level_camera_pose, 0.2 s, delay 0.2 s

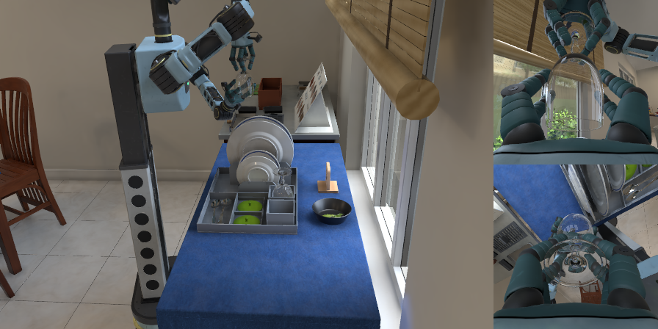R -30 372 1722, 0 100 0, -58 0 -82, 21, tips 19 -19 131, 19 18 131, -19 18 131, -19 -19 131. L -31 442 1722, 45 -71 -55, -77 0 -63, 62, tips 19 38 131, 19 -41 131, -19 -40 131, -19 38 131. Base. Camera 1591, -2 42 91, 100 4 0
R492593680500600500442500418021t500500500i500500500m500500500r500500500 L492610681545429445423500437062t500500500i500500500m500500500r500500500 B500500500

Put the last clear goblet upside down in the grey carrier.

R492593680500600500442500418014t500504500i500498499m500497499r500503499 L492610681545429446423500437047t499484497i501526495m502526495r502476495
